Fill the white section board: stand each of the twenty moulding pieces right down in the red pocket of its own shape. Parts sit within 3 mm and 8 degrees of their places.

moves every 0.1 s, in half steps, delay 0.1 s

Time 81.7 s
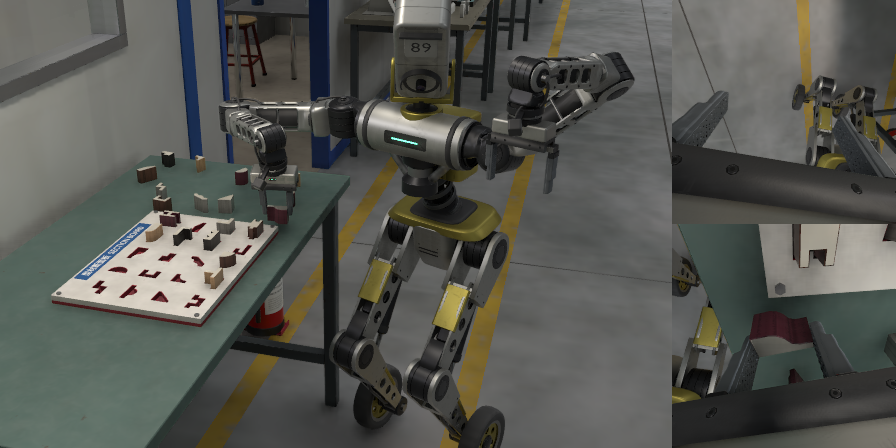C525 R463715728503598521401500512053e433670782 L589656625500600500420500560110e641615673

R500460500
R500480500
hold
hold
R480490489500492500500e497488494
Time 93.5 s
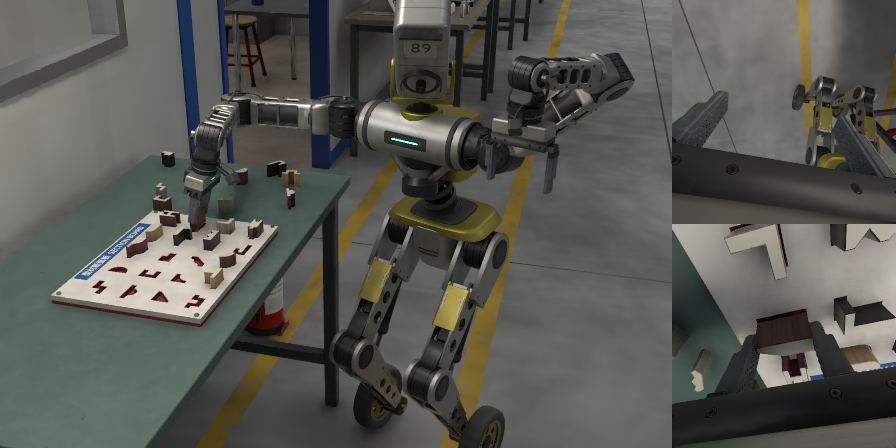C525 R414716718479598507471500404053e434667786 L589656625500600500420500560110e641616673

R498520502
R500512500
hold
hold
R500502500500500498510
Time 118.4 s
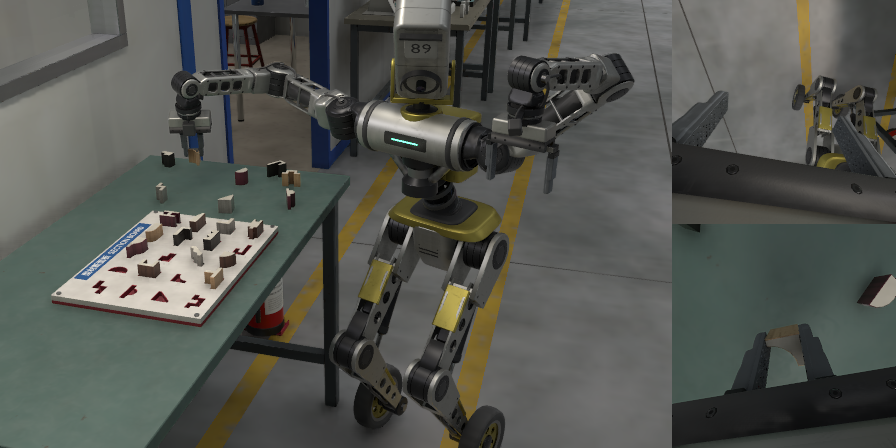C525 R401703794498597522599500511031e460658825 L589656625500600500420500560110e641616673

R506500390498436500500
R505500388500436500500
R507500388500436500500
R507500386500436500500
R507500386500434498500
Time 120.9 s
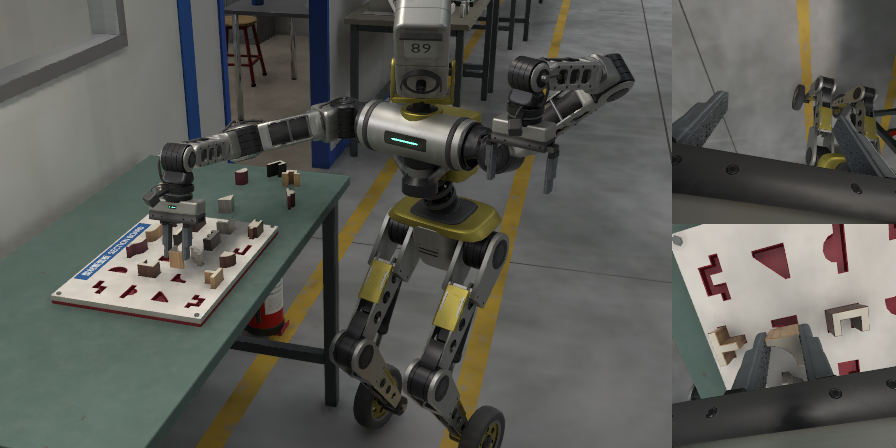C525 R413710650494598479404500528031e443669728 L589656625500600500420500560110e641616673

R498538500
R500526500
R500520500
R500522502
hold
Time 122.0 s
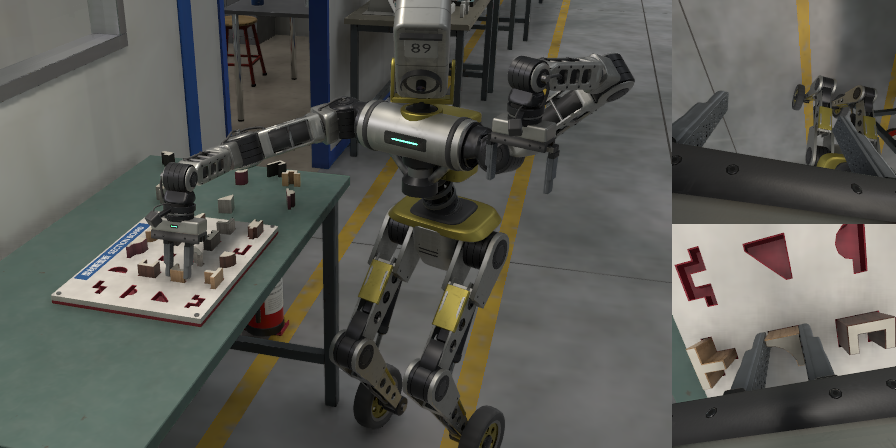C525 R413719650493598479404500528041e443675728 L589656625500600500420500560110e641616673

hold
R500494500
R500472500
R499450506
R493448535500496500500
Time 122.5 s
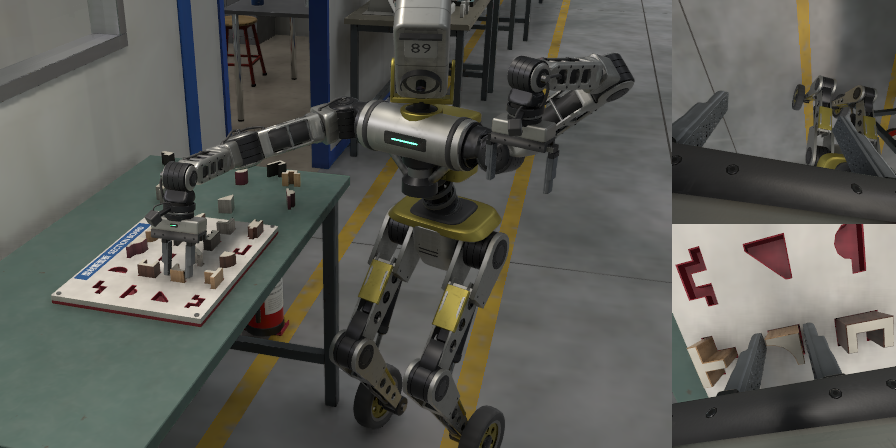C525 R413717650494598479404500528040e443674728 L589656625500600500420500560110e641616673

R484458569502492498500
R480474596504486497500
R480488606506480499497
R481498612508478499500
R479502612510476497500
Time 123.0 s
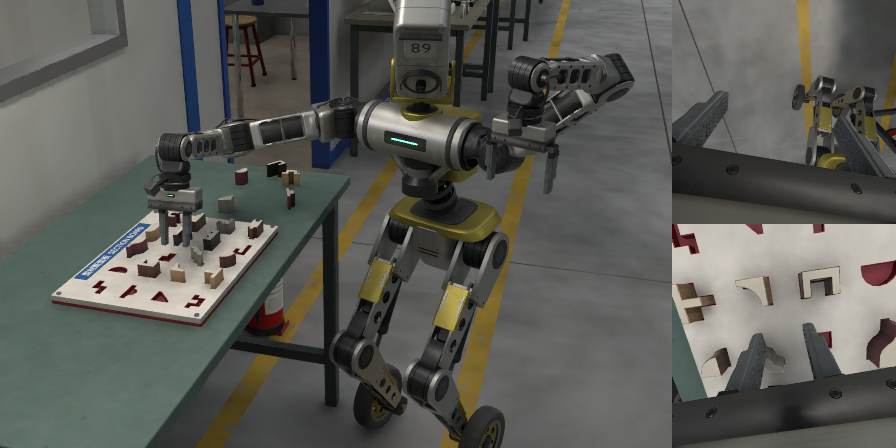C525 R409708669496598480402499519037e435673745 L589656625500600500420500560110e641616673

R479502612510476497500
R479500612508476499500
R479500612508474501500
R477500613508474501500
R477502613510476499500
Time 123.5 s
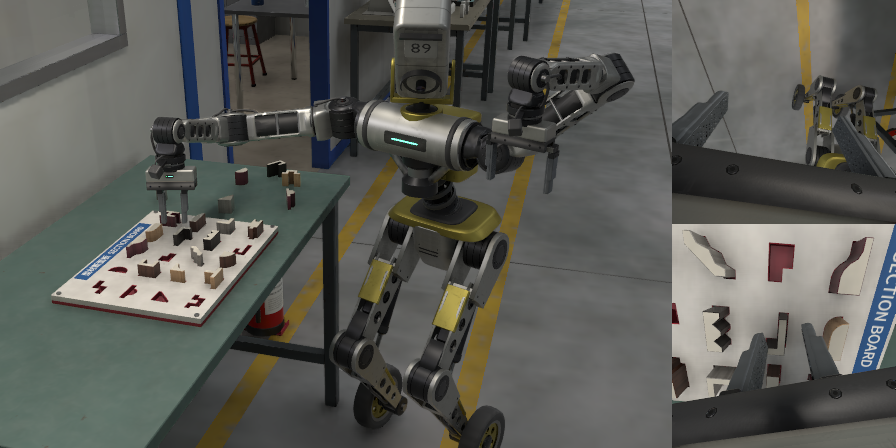C525 R404708699500599487400499496037e432674769 L589656625500600500420500560110e641616673

R477502613508476501500
R478500610508476501500
R476500611508476501500
R476500611508476501500
R477500613509476503500
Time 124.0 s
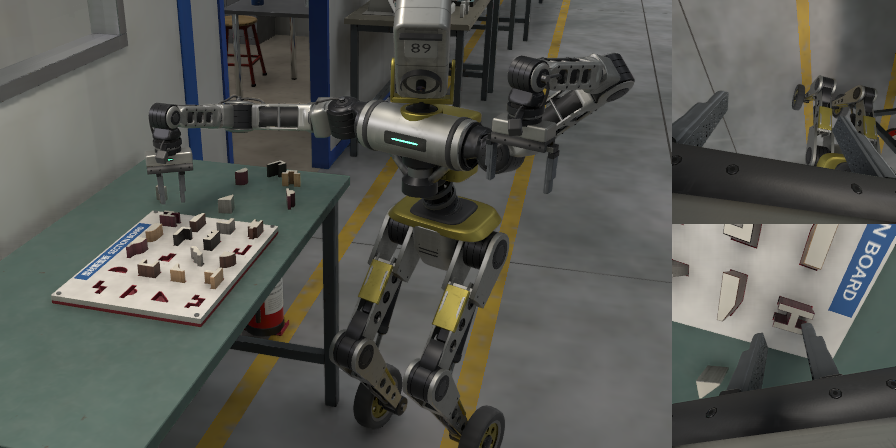C525 R397708729501600495403500474037e435672790 L589656625500600500420500560110e641616673

R477500613509476503500
R477500613507474503500
R476500611507474503500
R477500613509476503500
R474500611507476505500
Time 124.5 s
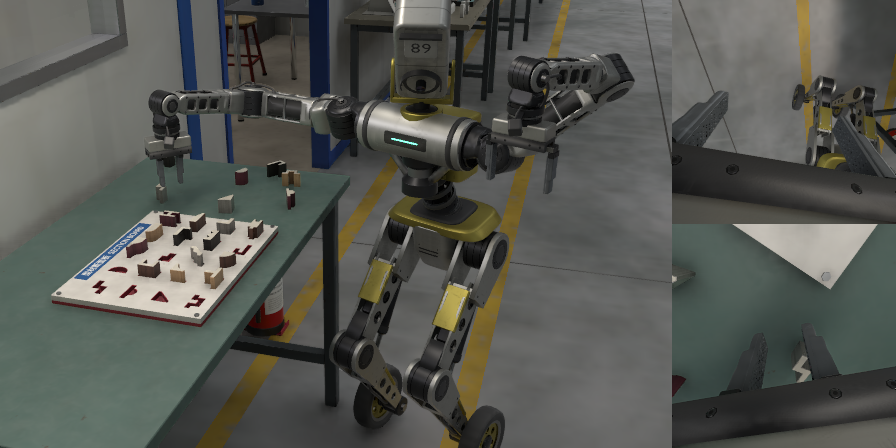C525 R391708759499600501412500452037e443667807 L589656625500600500420500560110e641616673

R474500611507476505500
R476500611507476505500e532486540
R476500611507474505500e529494534
R474500611507474505500e529490528
R474500611507476505500e524488523
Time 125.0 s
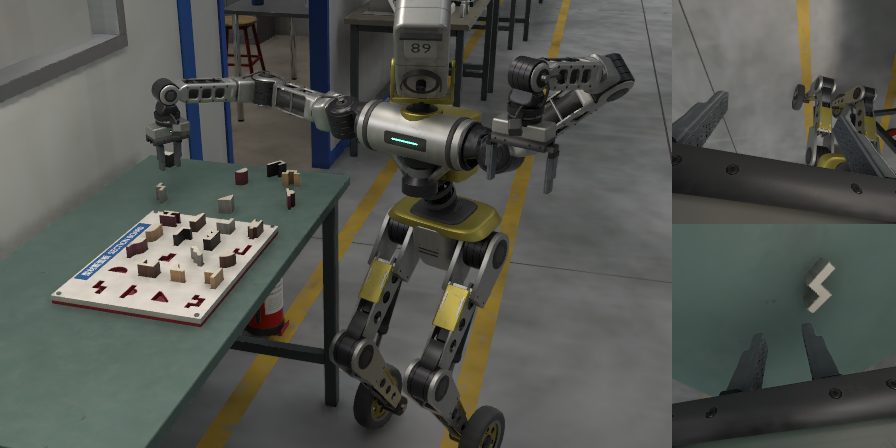C525 R385708789494600507425500434037e452662818 L589656625500600500420500560110e641616673

R474500611505476507500
R474500611505474507500
R476500611505474507500
R476502607505476507500
R476508597505476505500
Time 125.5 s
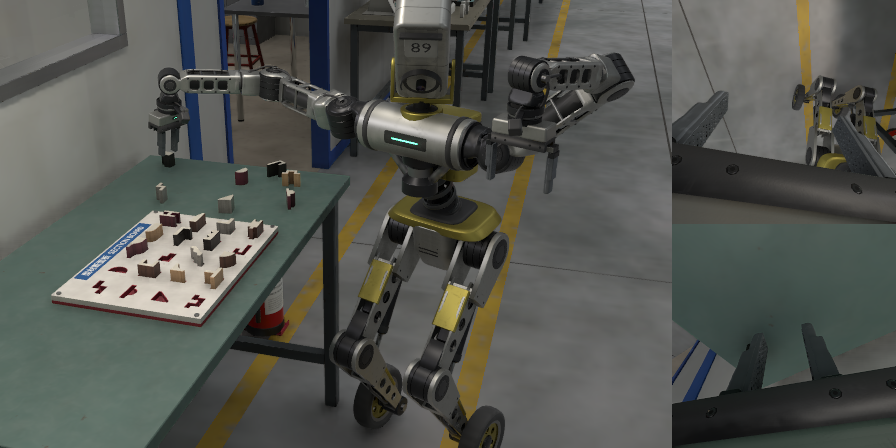C525 R378708819487599509442500419037e457660823 L589656625500600500420500560110e641616673

R480512580505478505500
R486516555503484506500
R493518531503490504500
R496512513502494502500
hold
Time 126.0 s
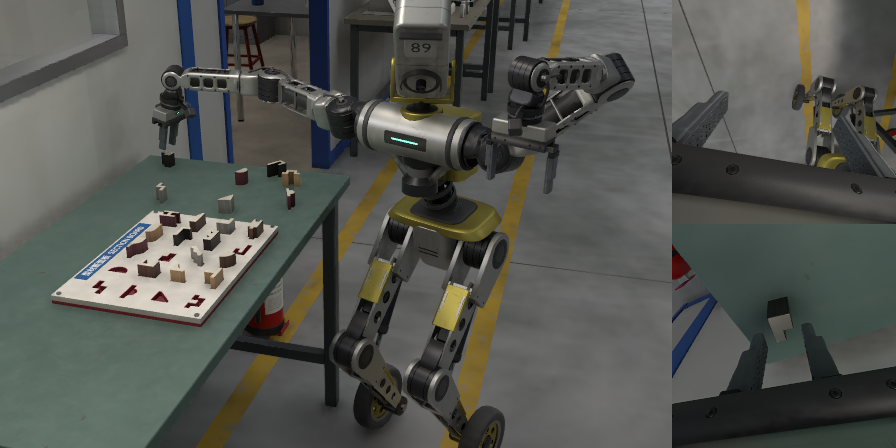C525 R374711838481598509456500410037e456661822 L589656625500600500420500560110e641616673

R500500500
hold
R500504500
R500514500
R498524498
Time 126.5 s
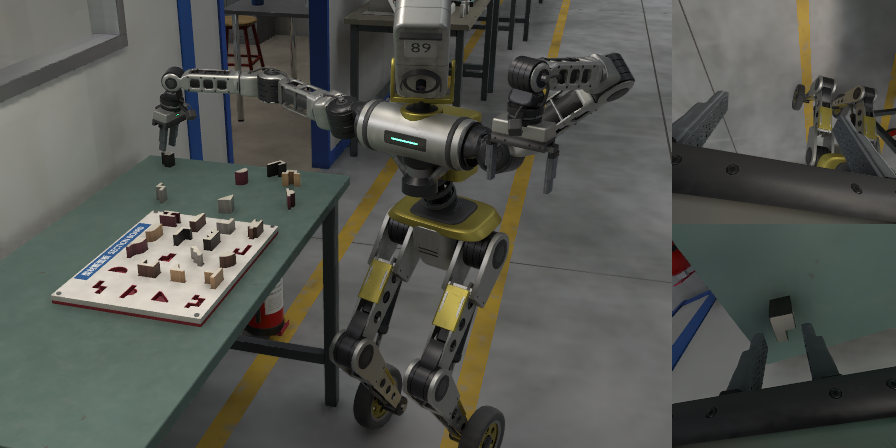C525 R373713838480598510457500410037e456661822 L589656625500600500420500560110e641616673

R498530498
R500534500
R500528500
R500520500
R500510500
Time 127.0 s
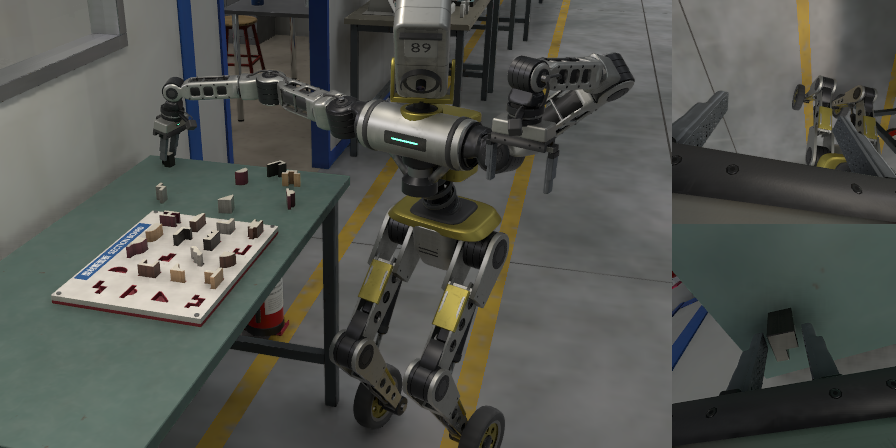C525 R373721838480598510457500410037e455662822 L589656625500600500420500560110e641616673

hold
hold
R500500500498500500463
hold
hold
hold
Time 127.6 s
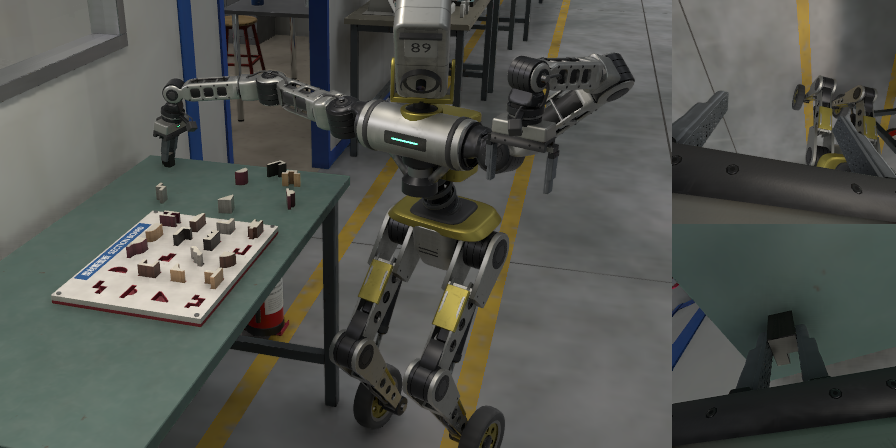C525 R373721838480598509457499410025e455662822 L589656625500600500420500560110e641616673

R500498500
R500490500
R500480500
R500462500
R502450500
R502446500
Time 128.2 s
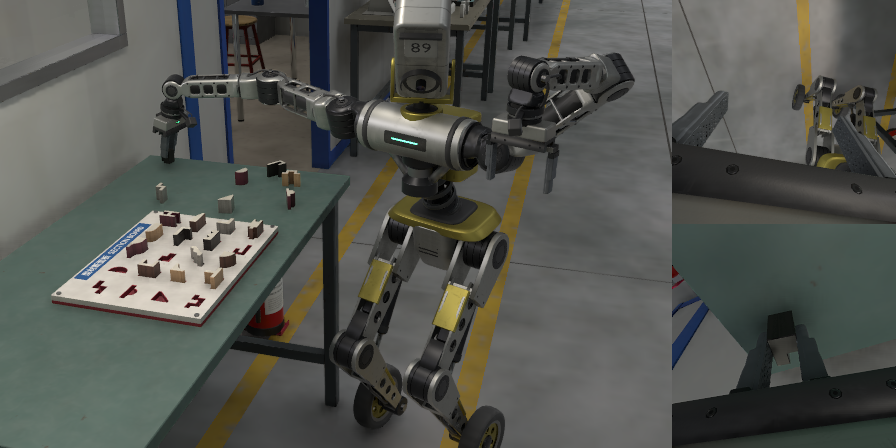C525 R373716838480598509457499410025e455662822 L589656625500600500420500560110e641616673

R500452500
R500472500
hold
hold
hold
R509490495
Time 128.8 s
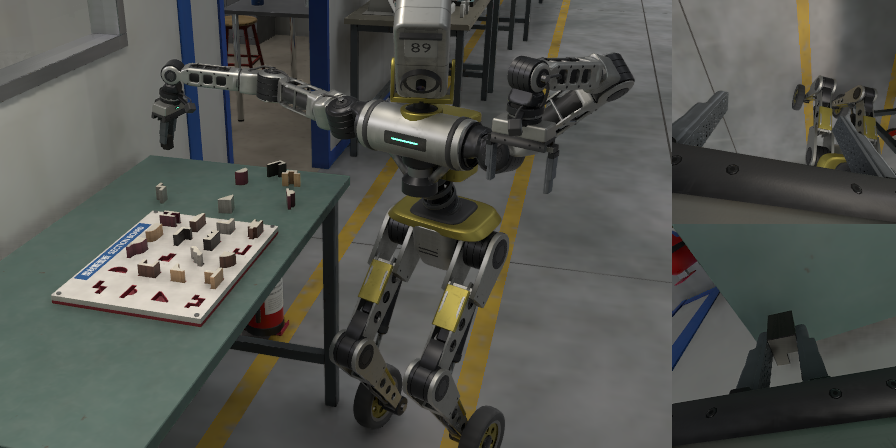C525 R373707838480598509457500410025e455660821 L589656625500600500420500560110e641616673

R521482489
R532484483
R536494482
R530500485
R523500488
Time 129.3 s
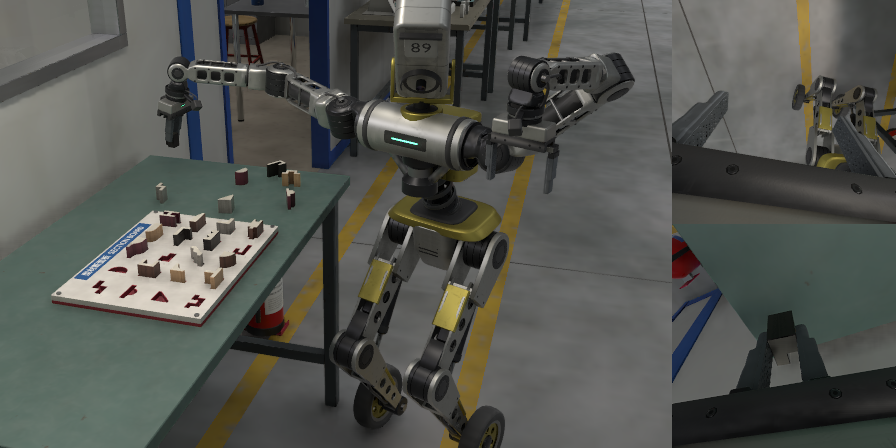C525 R379704835480598509457500410025e462658827 L589656625500600500420500560110e641616673

hold
R504500497
hold
hold
hold
B505500503
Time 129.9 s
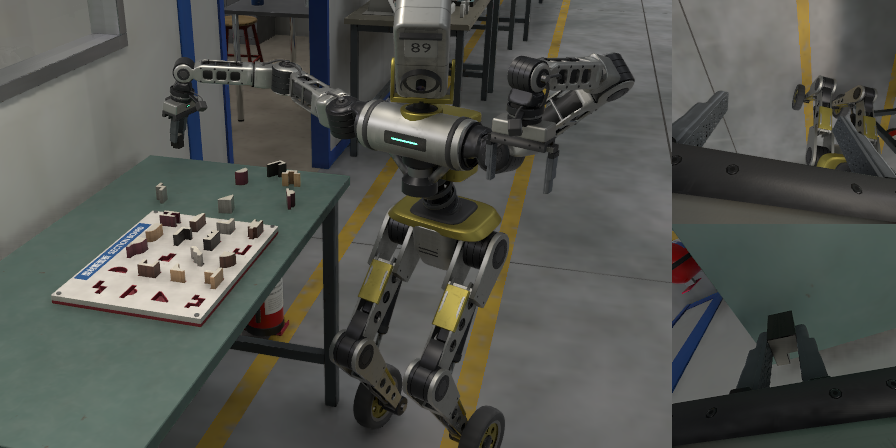C525 R382704833480598509457499410025e465657829 L589656625500600500420500560110e641616673

B515500508
B527500513
B538501518
R498502498502500500500 B547501523
R498500496 B554501527
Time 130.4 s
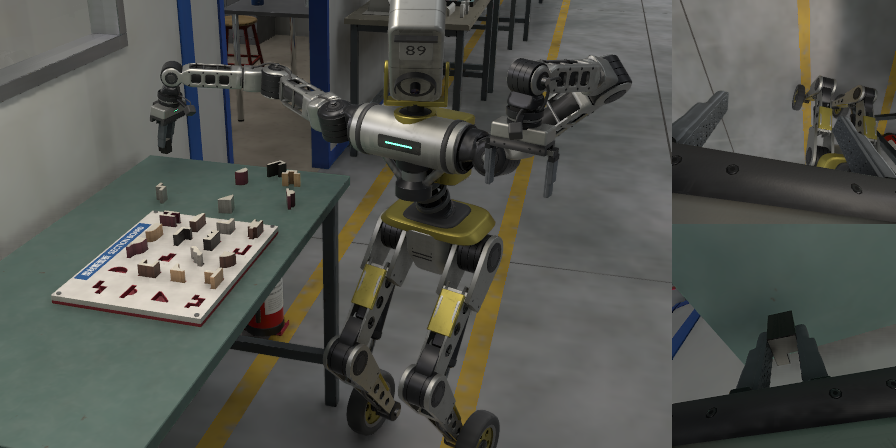C525 R373704819480598508460499408025e456657817 L587656619500600500418500558110e638616667

B560501529
L500500500 B565502531
B567502533
B568502534
B566502533
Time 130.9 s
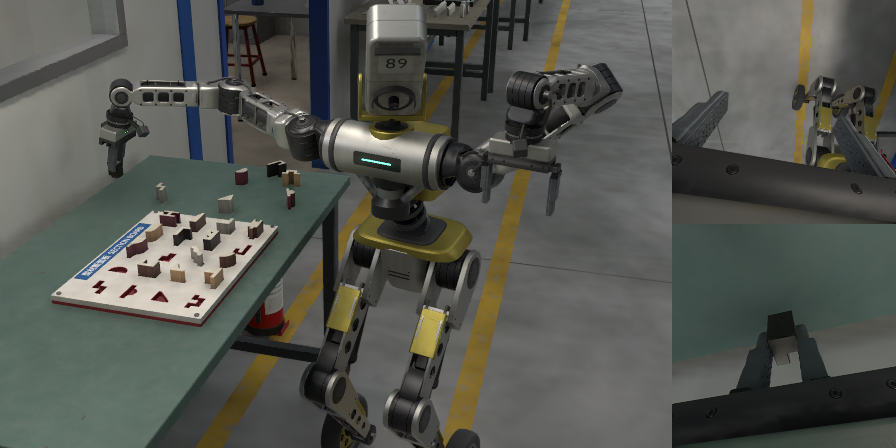C525 R347704771479598507471500404025e430657778 L582656595500600500412500548110e628616650

B563502531
L502500500 B557502528
B551502525
R502500502 B543501521
B533500517
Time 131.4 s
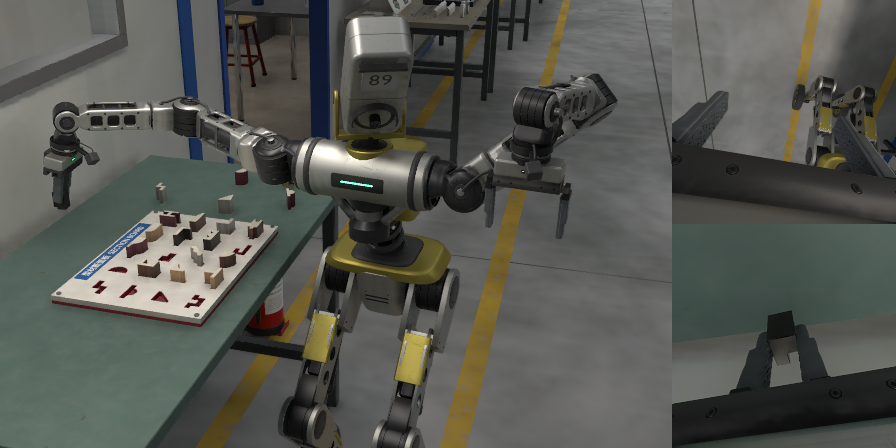C525 R328704720478598504481500402025e409657737 L581656572500600500408500538110e620616631

R501500504 L500500502 B522500511
B511500506
B503500499
B499500491
B499500482
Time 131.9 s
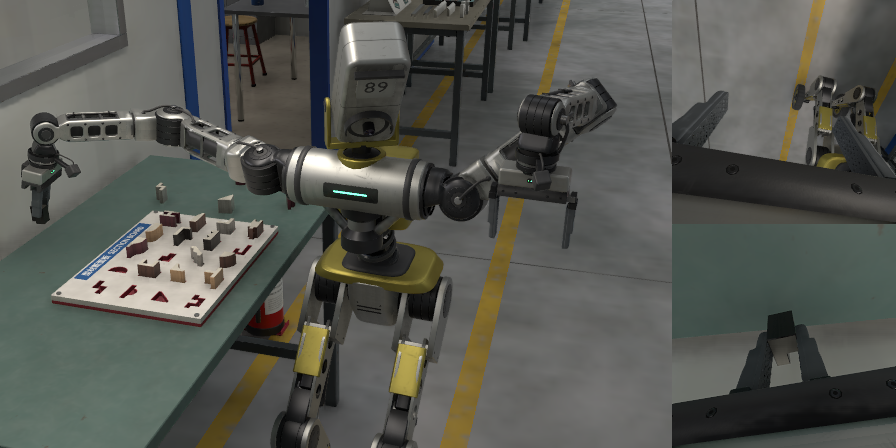C525 R323704705478598504484500401025e404657725 L580656564500600500406500535110e617616624

B500500473
R500500502 L498500498 B501500465
B501500457
B501500449
R500500502 L498500500 B500500442
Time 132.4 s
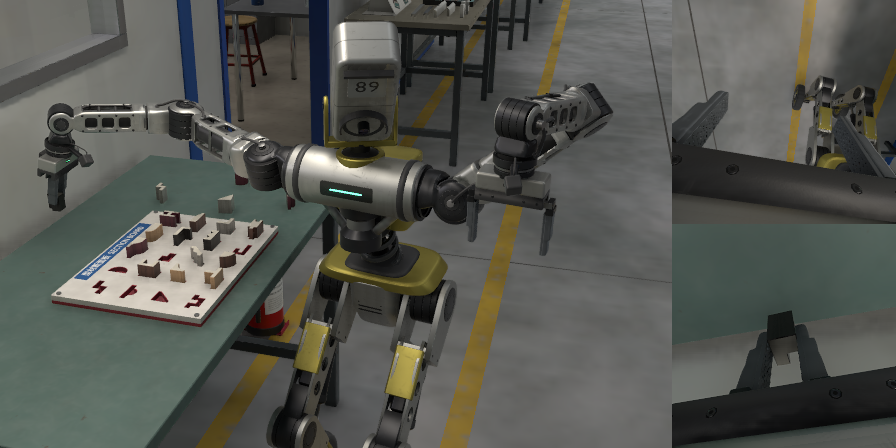C525 R328704725479598506474500403025e410657736 L569656558500600500411500545110e612616614

B500500436
B500500431
B500500426
R502500502500502500500 B500500422
B500500419
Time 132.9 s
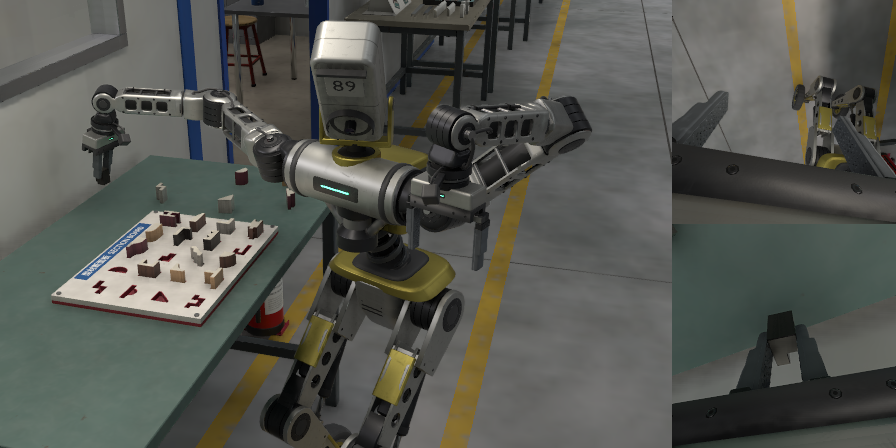C525 R347704769481598511452500412025e429657760 L540656549500600500424500565110e596615593

B500500417
B500500417
B500500417
B500500418
B500500420
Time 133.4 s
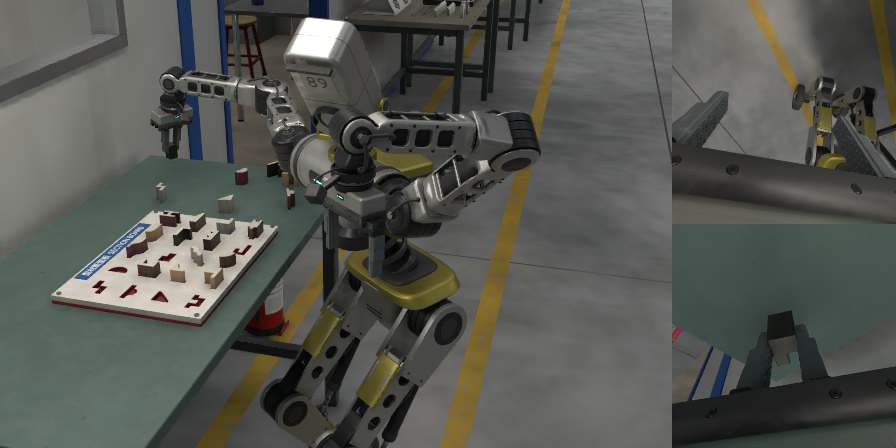C525 R386705816485598516427500432025e461657782 L503656547500600500447500585110e569615573

B500500423
B500500427
B500500432
B500500438
R497500500 B500500444
